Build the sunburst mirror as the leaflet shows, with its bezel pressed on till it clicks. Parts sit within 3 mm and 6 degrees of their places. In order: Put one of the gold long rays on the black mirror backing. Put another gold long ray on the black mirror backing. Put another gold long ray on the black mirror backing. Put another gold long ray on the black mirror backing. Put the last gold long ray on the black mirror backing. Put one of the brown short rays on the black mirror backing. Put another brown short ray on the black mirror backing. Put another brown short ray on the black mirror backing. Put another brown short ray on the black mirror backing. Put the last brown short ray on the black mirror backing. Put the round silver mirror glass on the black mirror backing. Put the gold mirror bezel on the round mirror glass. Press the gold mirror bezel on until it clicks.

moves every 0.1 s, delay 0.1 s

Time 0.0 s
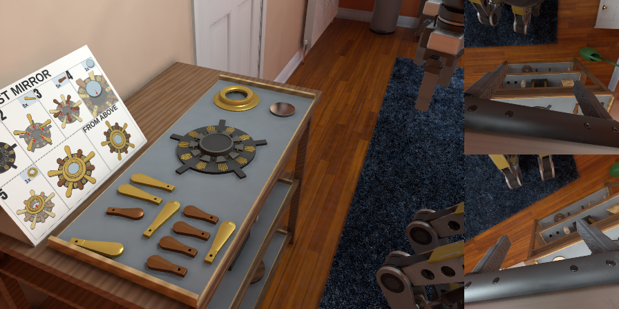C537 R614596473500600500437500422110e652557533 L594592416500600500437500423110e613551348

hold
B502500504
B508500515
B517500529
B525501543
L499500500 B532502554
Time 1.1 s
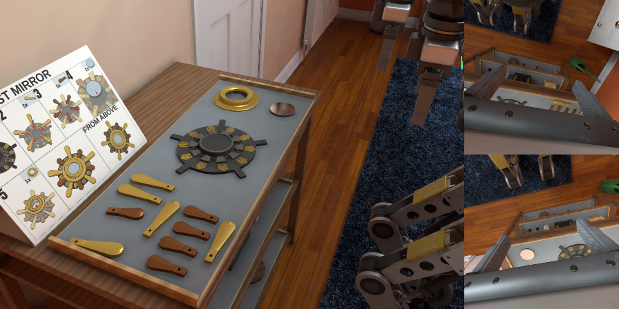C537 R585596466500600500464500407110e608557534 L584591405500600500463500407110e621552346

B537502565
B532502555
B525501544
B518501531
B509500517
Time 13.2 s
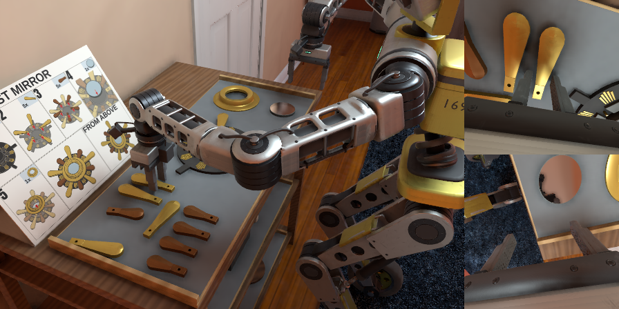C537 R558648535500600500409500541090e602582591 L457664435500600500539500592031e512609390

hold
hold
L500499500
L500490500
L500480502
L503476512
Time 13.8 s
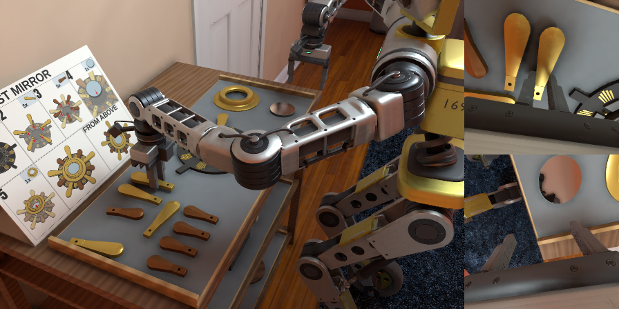C537 R558648535500600500409500541090e602582591 L457662435500600500539500592020e512609389

L507479524
L512487539
L515495550
L516500555
L516500555
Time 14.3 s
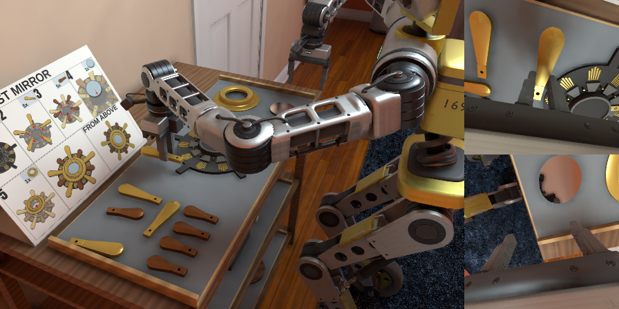C537 R558648535500600500409500541090e602582591 L462655454500600500539501592020e509607398

L516500554
L516501552
L513505543501501500500
L509509531
L505507516
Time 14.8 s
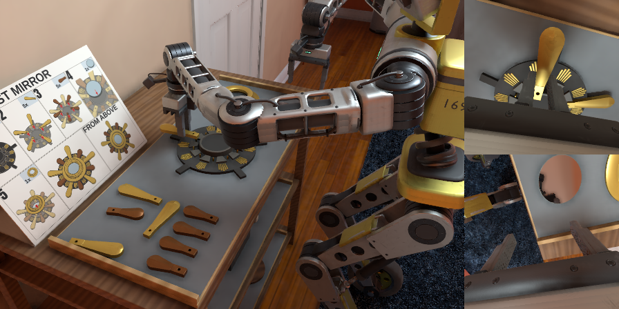C537 R558648535500600500409500541090e602581591 L469656480500600500540500592020e506608417

L502503506
hold
hold
L500504500
L501508500500499500500
L501510500
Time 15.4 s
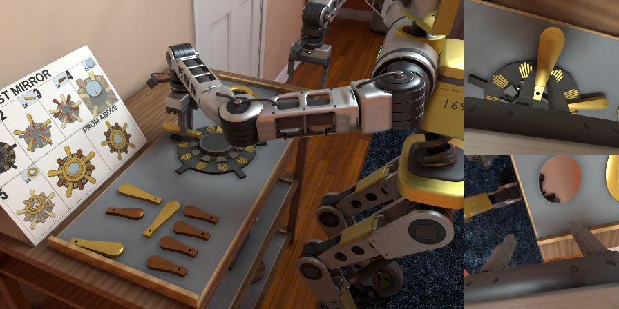C537 R558648535500600500409500541090e602582591 L470657483500600500540500592020e506609421

L500509500
L500507500
L500506500500500500511
hold
hold
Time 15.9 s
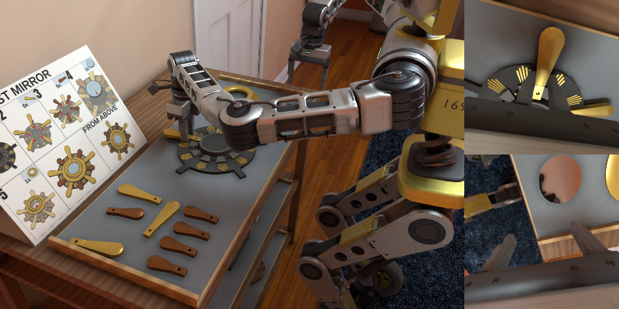C537 R558648535500600500409500541090e602582591 L470662483500600500539500592031e507611421

L500500500
L500498500
L500490500
L499481498
L496481489
L492486477
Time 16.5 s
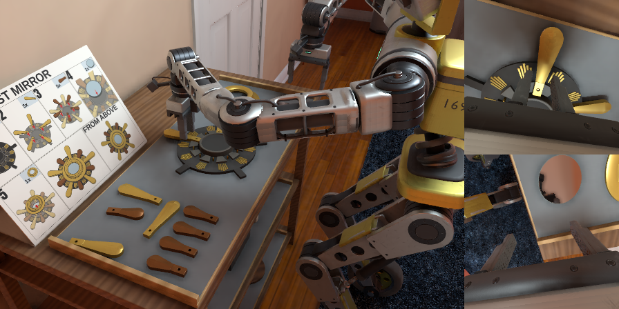C537 R558648535500600500409500541090e602582591 L470659483500600500539500592031e506609420

L487493462500501500500
L483497451
L481500446
L481500446500501500500
L482500446
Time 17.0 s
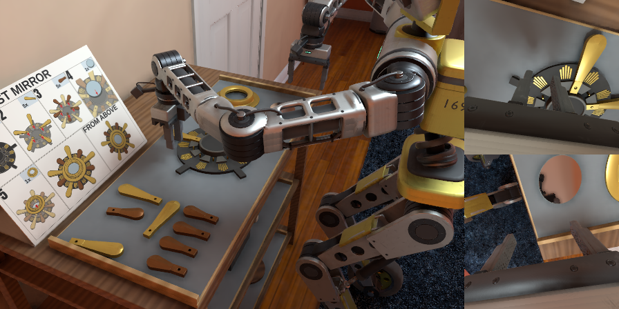C537 R558648535500600500409500541090e603582591 L463655462500600500540500592031e507607405

L482500446
L481501446499501500500
L481501448
L485506458
L490511469500500500500
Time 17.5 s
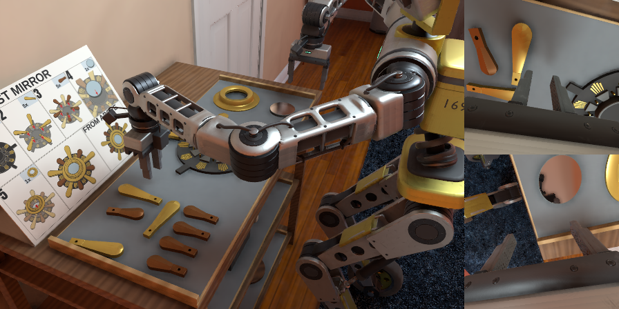C537 R558648535500600500409500541090e603582591 L454655433500600500542500591031e512606390

L494510484
L498504495
hold
hold
L500507500
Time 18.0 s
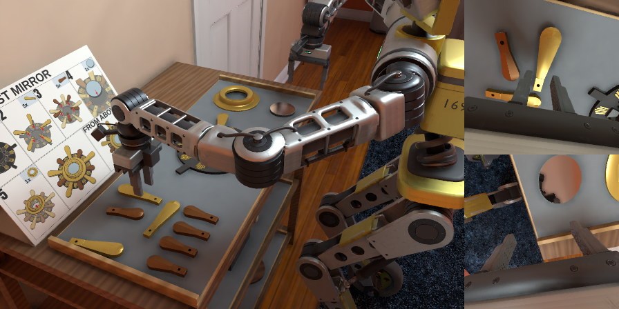C537 R558648535500600500409500541090e603582591 L451658424500600500542500591031e513606387

L500513500500501500500
L500515501
L500512500
L500508500
L500503500500500500469
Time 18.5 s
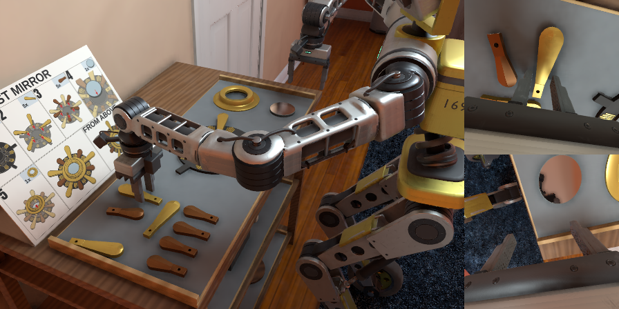C537 R558648535500600500409500541090e602582591 L451664424500600500543500590031e513608388

L500501501
hold
hold
L500499500
L500490500
L501480501500499500500
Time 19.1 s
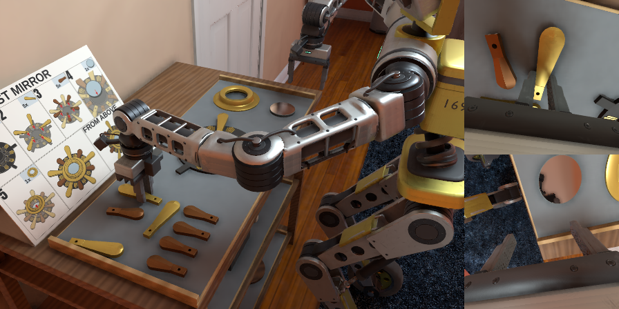C537 R558648535500600500409500541090e602582591 L451665424500600500543500590020e513609388

L506476508500491500500
L513479516500481500500
L521487526500470500500
L527496533500462500500
L529500537500458499500
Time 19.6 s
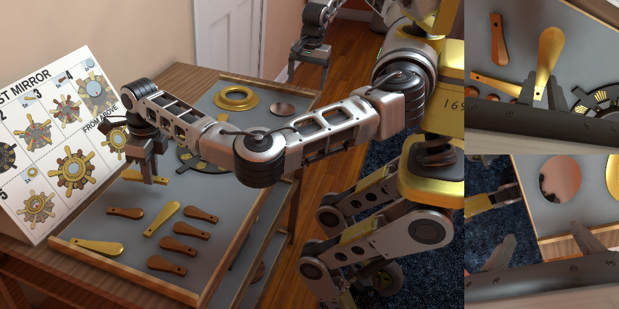C537 R558648535500600500409500541090e602582591 L456655431499600500517500598020e513606387

L529500538500456499500
L529500537500456500500
L529501536500458500500
L524505530501465500500e497504510
L517509521501475499500
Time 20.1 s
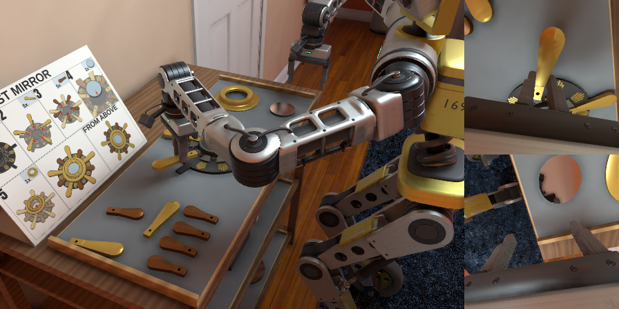C537 R558648535500600500409500541090e602582591 L471655451500600500443500582020e511610392

L508507511500487499500
L502503504500495500500
hold
L500500499
L500501499
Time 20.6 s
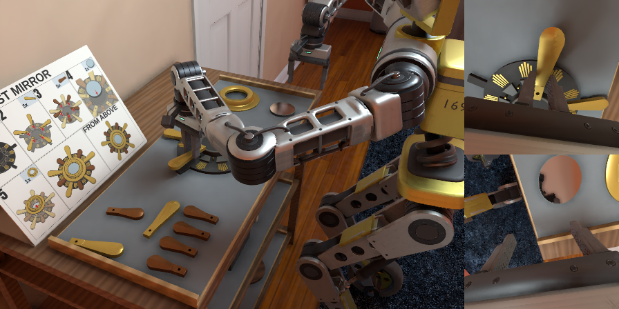C537 R558648535500600500409500541090e602582591 L476657457500600500425500566020e511611395

L500504500
L500508500500499500500
L500510500
L500509500
L500507501
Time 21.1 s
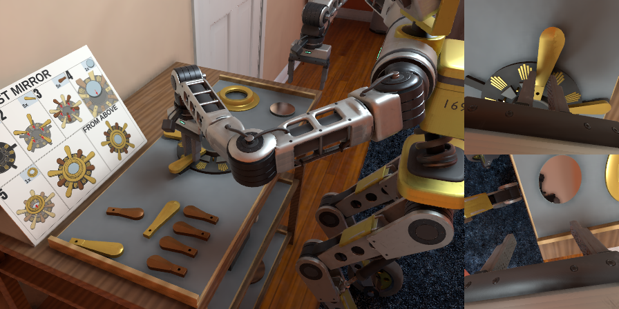C537 R558648535500600500409500541090e603582591 L476660457500600500424500565020e511612394

L500506500500500500511
hold
L500501500
hold
L500498500
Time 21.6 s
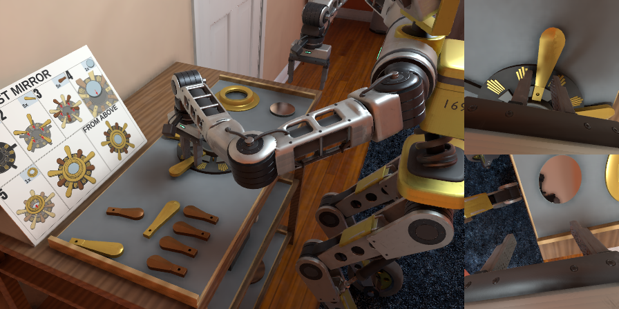C537 R558648535500600500409500541090e603582591 L476663457500600500424500565031e511613394

L500490500
L500481498
L497481487500499500500
L492485473500497500500
L487492456500494500500
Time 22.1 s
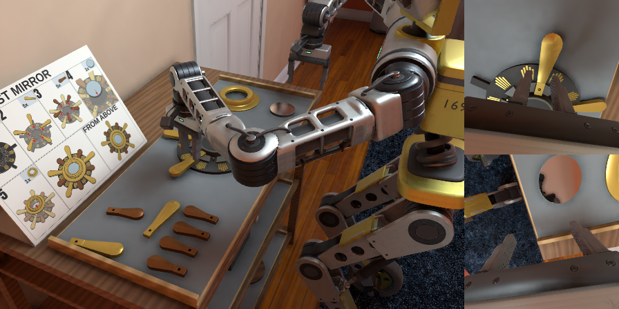C537 R558648535500600500409500541090e603582591 L475656453500600500423500564031e511610393

L484498444500493500500
L483501438500492500500
L482500438500492500500
L482500438500492500500
L483501440500493500500
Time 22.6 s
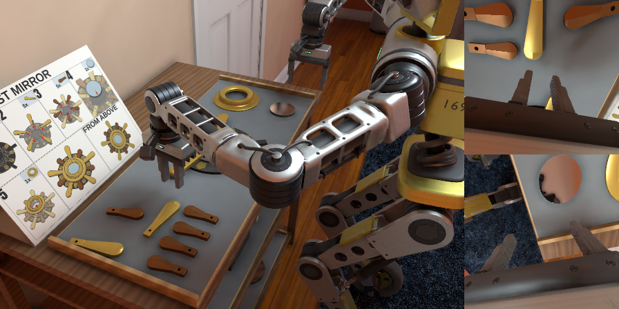C537 R558648535500600500409500541090e603582591 L467655423500600500415500553031e519607376

L486507451499494500500
L490512465499496500500
L495509482
L498503493500499500500
hold
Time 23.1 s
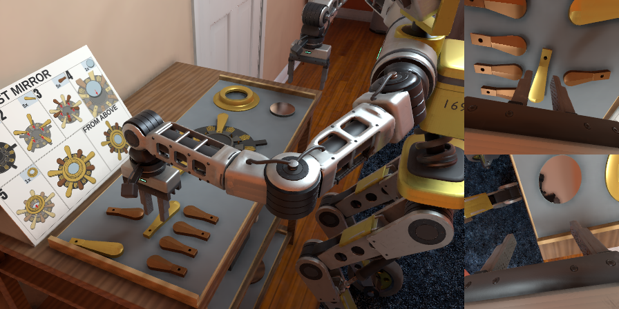C537 R558648535500600500409500541090e603582591 L462658403500600500412500547031e525606369

L500500501
L500501501
L500507501500499500500
L500513500500498500500
L500514500
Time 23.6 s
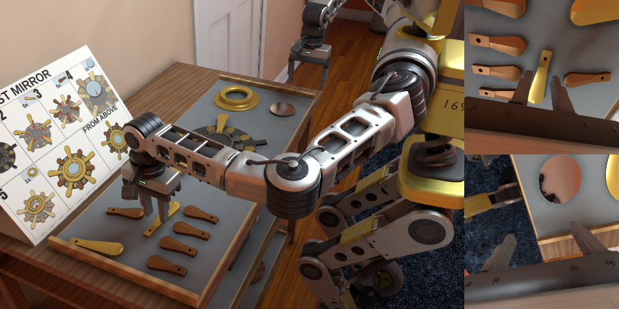C537 R558648535500600500409500541090e603582591 L461660403500600500411500545031e525606369

L500512500
L500508500
L500504500500500500469
hold
hold
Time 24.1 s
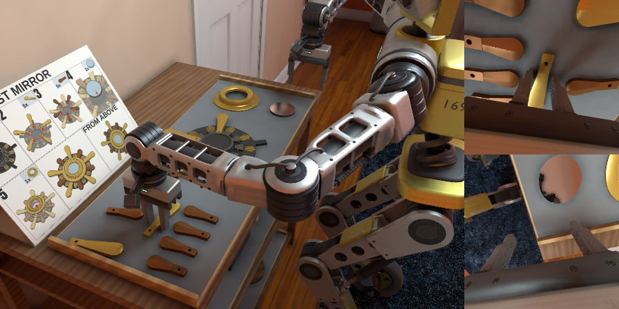C537 R558648535500600500409500541090e603582591 L461665403500600500410500545029e525608369

L500500500
L500499500
L500490500
L501480502
L507476510500503500500
L515479521500507500500
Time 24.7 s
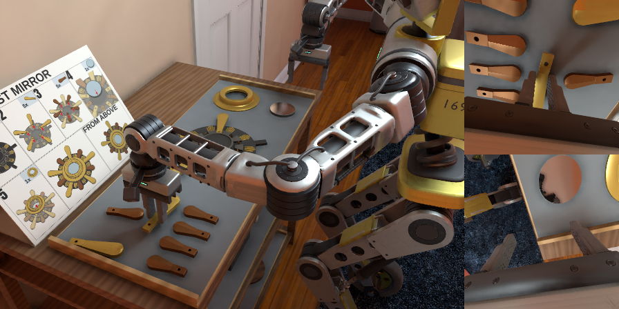C537 R558648535500600500409500541090e603582591 L462659404500600500411500545020e525607369

L524487535500512500500
L531495545500515500500
L535500550500517499500e494500507
L535501550500517499500e491501511
L535500550500517499500e488506517
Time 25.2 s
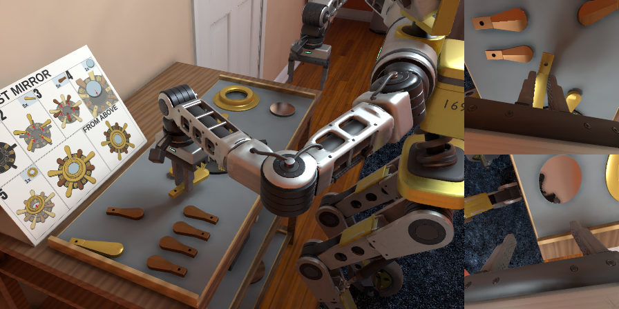C537 R558648535500600500409500541090e603582591 L476655425500600500425500566020e524606370

L535500549500517499500
L534500549500517500500
L535500550500517500500
L535500550501517500500
L534500549501516499500
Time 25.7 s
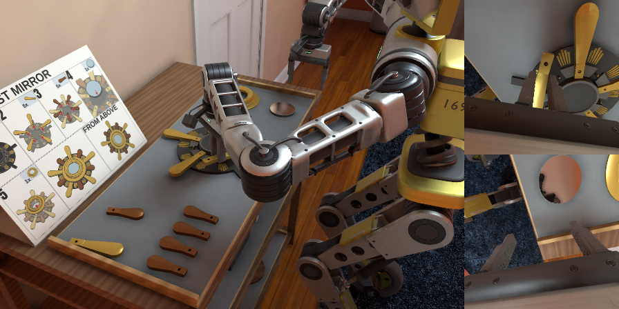C537 R558648535500600500409500541090e602582591 L495655453500600500449500586020e516610383

L534500549500516499500
L534501548500516500500
L528505539500514500500
L520509528501510500500
L510507515501505500500
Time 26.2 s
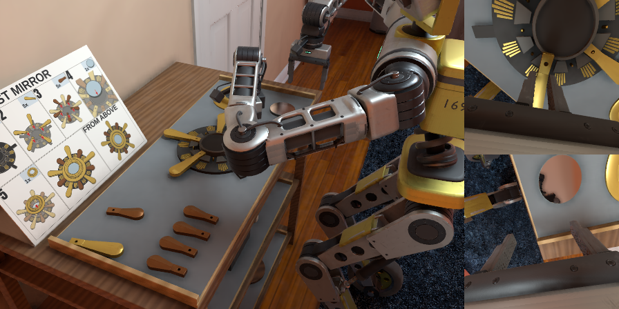C537 R558648535500600500409500541090e602582591 L511656477500600499475501597020e509614405

hold
hold
hold
L500500500
L500501500
L500505499
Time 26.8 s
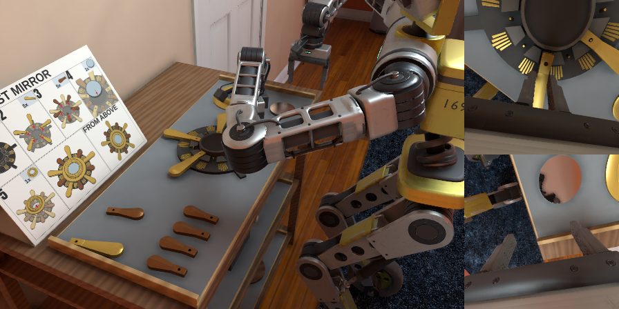C537 R558648535500600500409500541090e603582591 L513657479500600500478500597020e509615408

L499508499
L499509499
L500508500
L500507500
L500506500500499500510
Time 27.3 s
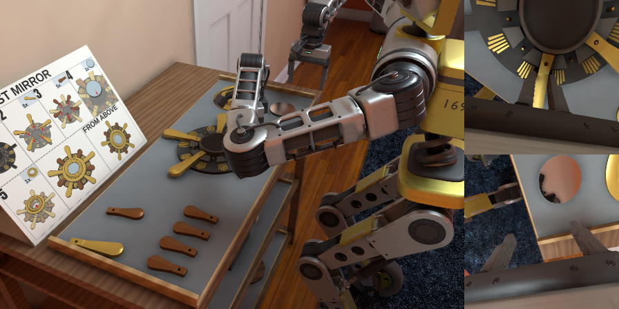C537 R558648535500600500409500541090e603582591 L512661479500600500478500597020e509617407

L500504500500499500509
hold
hold
L500498500
L500490500
L499481498500501500500e497489500
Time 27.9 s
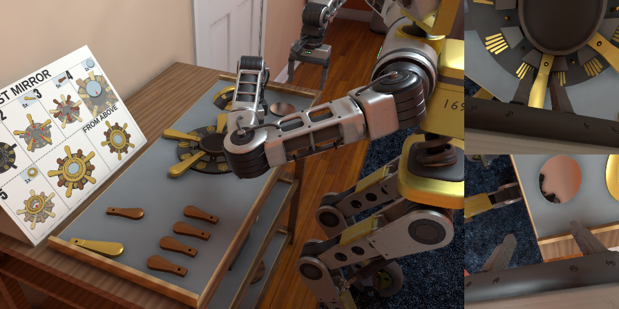C537 R558648535500600500409500541090e603582591 L512663479500600500477500597029e509618407

L491481490500502500500e498487491
L482485480500503501500e500487480
L471492467499504502500
L462497457499506504500
L458500453499506504500
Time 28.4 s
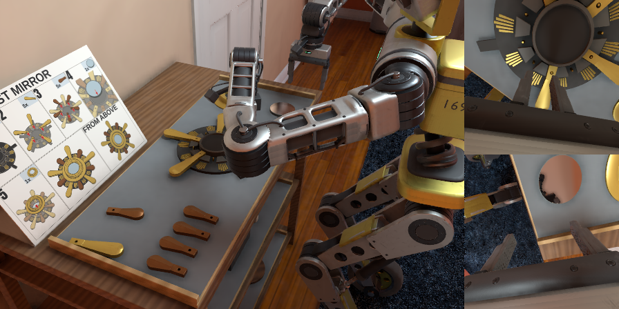C537 R558648535500600500409500541090e603582591 L505655470498600500481500598029e509612400

L458501453500506504500
L458500453500506504500
L459500453499507504500
L459500453499507503500
L458500453500506504500
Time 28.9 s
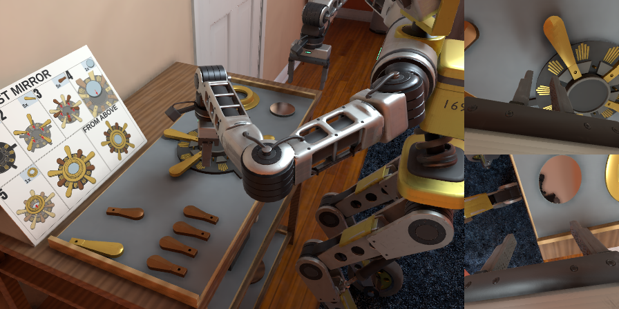C537 R558648535500600500409500541090e603582591 L483655445491600500493500600029e517608379

L458500453500506504500
L458500453500507504500
L458500454500507504500
L459500454500507504500
L459500453500506504500
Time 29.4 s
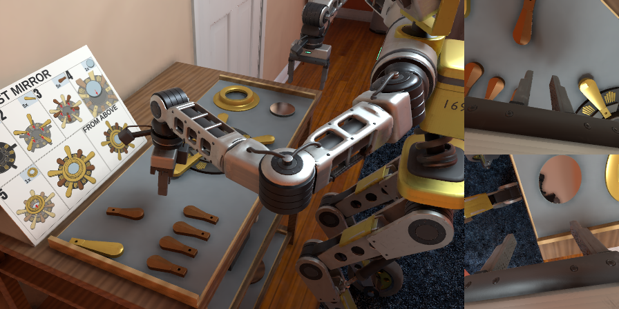C537 R558648535500600500409500541090e603582591 L461655419485599501505500600029e523605371

L458499454500506504500
L458499455500507505500
L460501457500507505500
L467507464500505503500
L476512475500504502500
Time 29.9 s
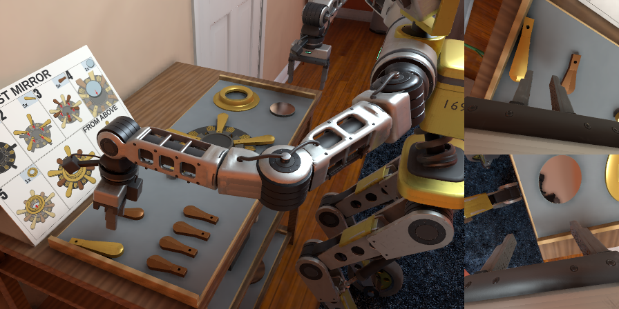C537 R558648535500600500409500541090e603582591 L439655393478598504517500599029e521605373

L487509488500502502500
hold
L499500501
hold
hold
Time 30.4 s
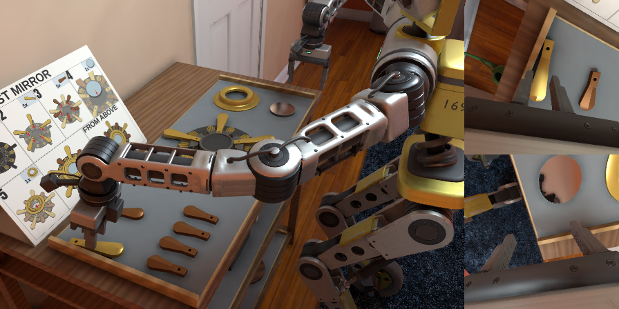C537 R558648535500600500409500541090e603582591 L433658386476597505520500598029e518606378

L514500499500500500511
L528500497
L534501495
L531503497
L520507498
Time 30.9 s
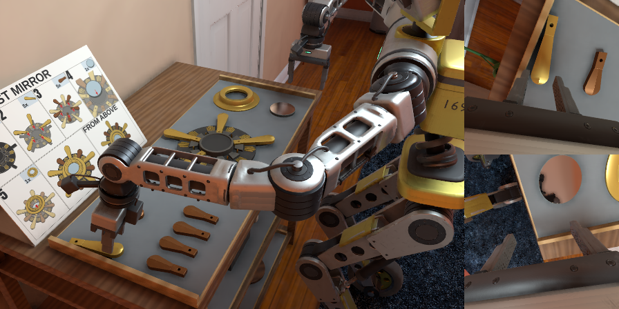C537 R558648535500600500409500541090e603582591 L444658385476597504520501598040e526605368

L509510498
L503513499
L500512500
L498508501
L496504503
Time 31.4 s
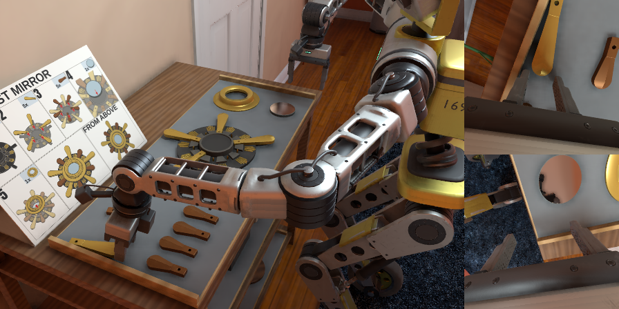C537 R558648535500600500409500541090e603582591 L448664384476597505520500598040e530605364

L496502505500497500500e496499504
L496500507500493500500e494498505
L497499511500490500500
L498500513500487500500
L498500514500485500500
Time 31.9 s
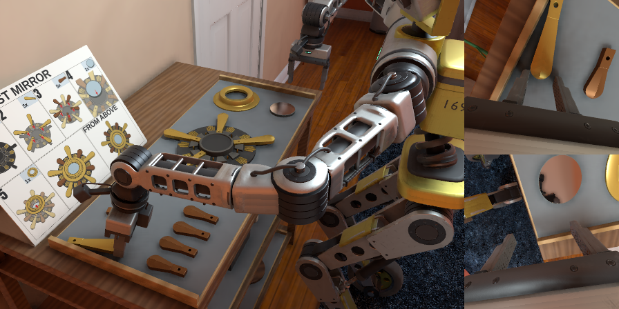C537 R558648535500600500409500541090e603582591 L446664388476597502509500600040e528605366

L497500514500485500500
L497500512500488500500
L496500508500492500500
L492500502500496500500
L486500496
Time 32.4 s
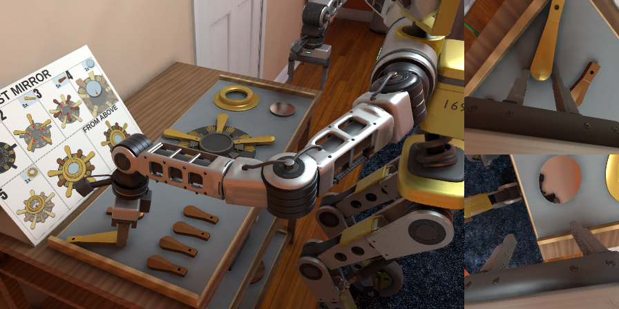C537 R558648535500600500409500541090e603582591 L444664394476597497487500599040e524607370

L478500495
L473500496
L476500498
L482500498
L490500499
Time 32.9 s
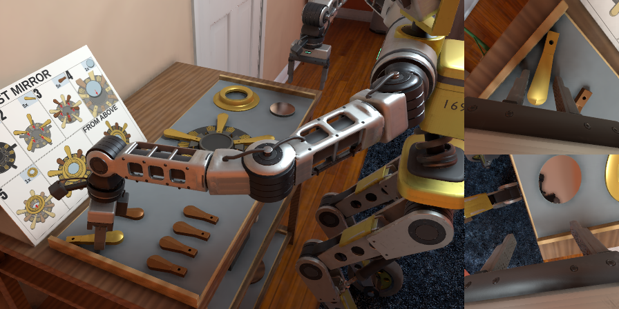C537 R558648535500600500409500541090e603582591 L432665392477597497487500599040e517608380

hold
hold
hold
L500500499500499500460
hold
hold
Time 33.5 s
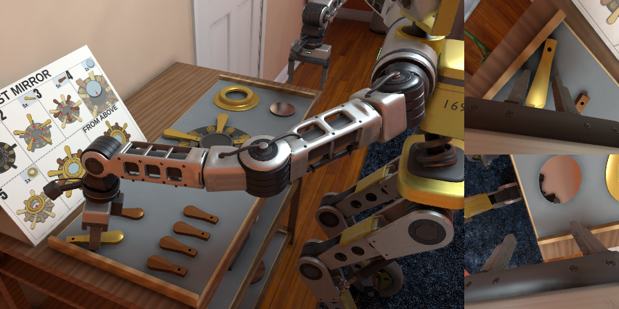C537 R558648535500600500409500541090e603582591 L431665392476597497487500599026e515608383

hold
L500498500
L500490501
L502480503500501501500
L510476509500505500500
L521479515500509500500
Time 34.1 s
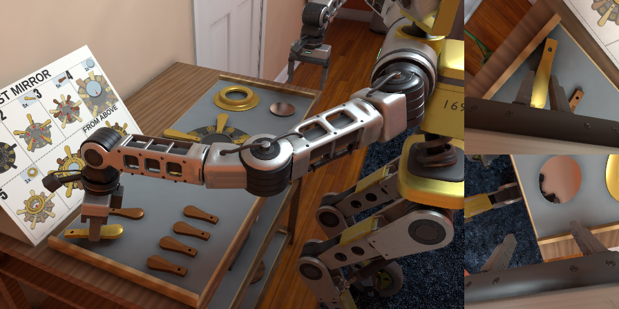C537 R558648535500600500409500541090e603582591 L432659393476597497488500599024e516606382

L533487525500515500500
L544496534500520499500
L549501539500522499500
L550501539501522499500
L551501539501522499500
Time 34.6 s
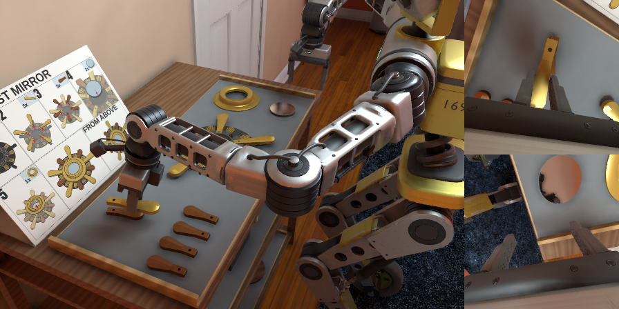C537 R558648535500600500409500541090e603582591 L452654409475597504520501598024e525604369

L551501539500522499500
L550501539500522499500
L550501539500522499500
L550500540501523499500
L550500539501523499500e496500505
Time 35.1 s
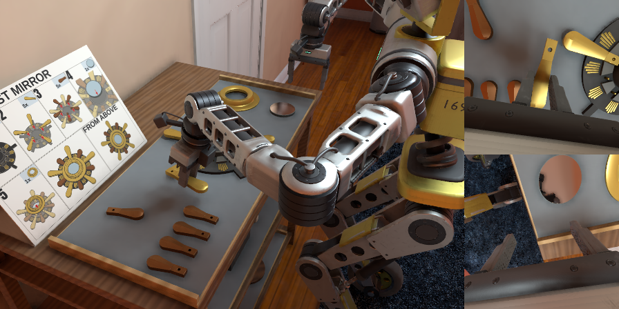C537 R558648535500600500409500541090e603582591 L478654430479597513557501582024e530604363

L551501539500522499500e492500508
L549502538500521499500e489505512
L540506531500518499500e489508513
L529509522500513499500
L515507511500507499500
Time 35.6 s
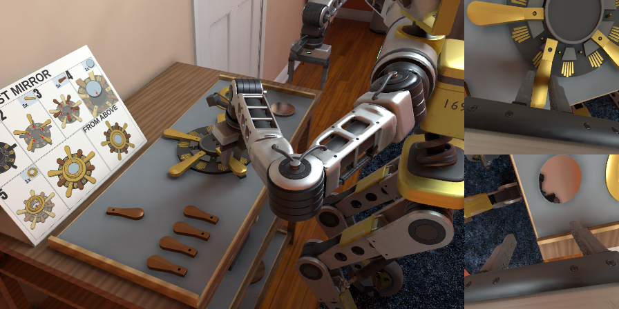C537 R558648535500600500409500541090e603582591 L502656449486597519583501556024e526605367

L505503504
hold
hold
L500505500
L499509500500499500500
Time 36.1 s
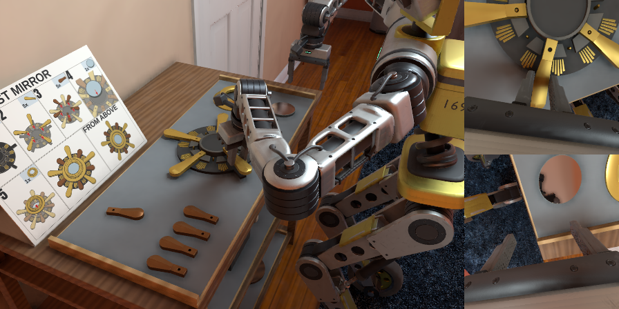C537 R558648535500600500409500541090e602582591 L504658451488597520585500553024e525607369

L499510500
L500508500
L500507500
L500506500500500500510
L500503500500500500507
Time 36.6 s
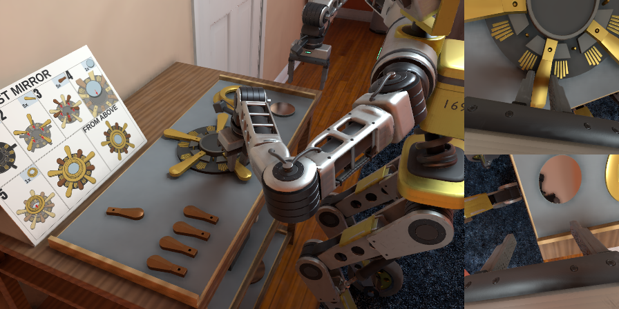C537 R558648535500600500409500541090e603582591 L504662451488597520584500554027e525608369

L500499500
L500490500
L499481498
L494481487499496499500
L487486473497491498500
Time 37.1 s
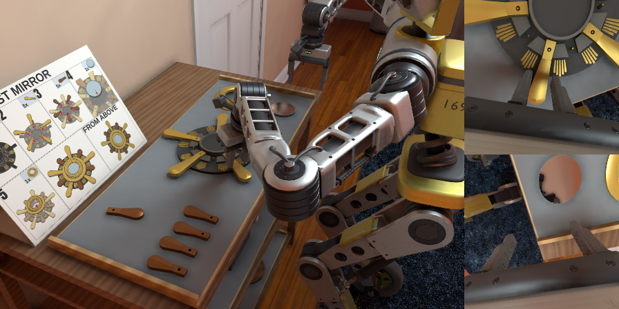C537 R558648535500600500409500541090e603582591 L504657450487597520584500554031e525607369

L479493457496485497500
L473497445495481496500
L471500439494480494500
L471500439494480494500
L471501440495480494500
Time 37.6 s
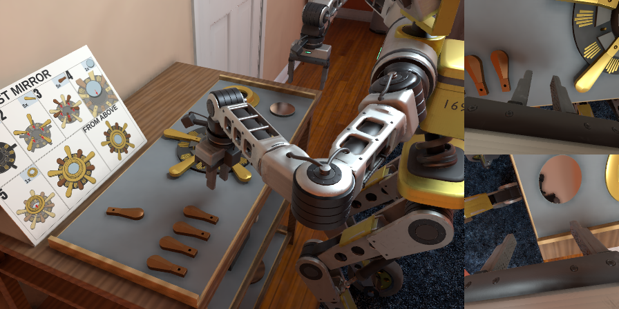C537 R558648535500600500409500541090e603582591 L491655423491599508564499577031e535601359

L472502442495480494500
L477507452496483495500
L484511466497488496500
L492509482
hold
